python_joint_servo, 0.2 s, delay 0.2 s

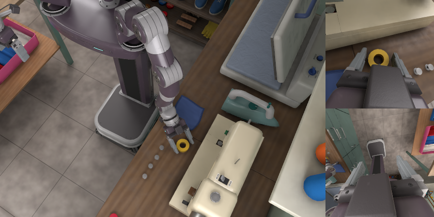R joints -11 9 -9 126 0 53 11, 354 -128 1297, 0 0 -100, 0 -100 0, 94. L joints 59 57 72 62 -1 -61 1, 260 525 884, 40 66 -64, 86 -51 1, 74. Torso joints 916. Camera 647 612 2099, -38 -19 -91, -46 89 0
right.servo_j([-0.199, 0.159, -0.152, 2.202, 0.001, 0.931, 0.198])
right.gripper.move(0.094)
left.servo_j([1.038, 0.993, 1.254, 1.085, -0.009, -1.071, 0.012])
left.gripper.move(0.074)
torso.move(0.916)

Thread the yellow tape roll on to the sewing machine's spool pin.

left.servo_j([1.035, 1.010, 1.249, 1.073, -0.006, -1.070, 0.013])
left.gripper.move(0.072)
